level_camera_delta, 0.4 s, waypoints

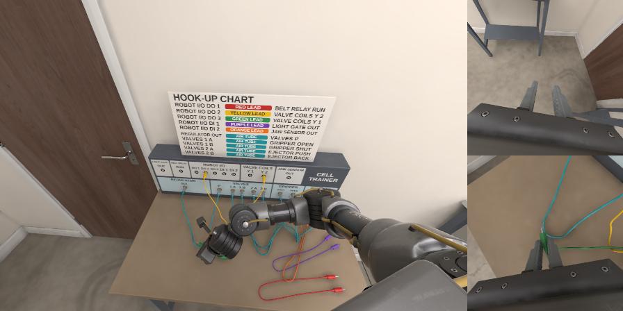R -109 711 318, -42 85 31, 51 -6 86, 12. L -624 585 -254, -63 73 25, 37 0 93, 30. Base. Head -21 40. Camera 1627, 0 64 77, 100 0 0

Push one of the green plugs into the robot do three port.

R501431518511545527488 L500500500 B500500500
